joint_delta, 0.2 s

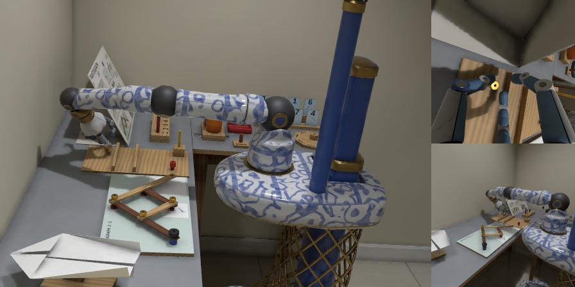R joints -2 85 -58 35 22 87 167, 590 -269 48, -41 -50 -77, -91 26 32, 33, tips 0 -24 146, 21 12 147, -21 13 146. Torso joints 530. Base. Camera 420 1538 862, -11 -91 -40, -99 7 10

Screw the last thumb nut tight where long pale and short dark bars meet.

R499492499503497505496500t500500500i500500500m499501500 B500500500
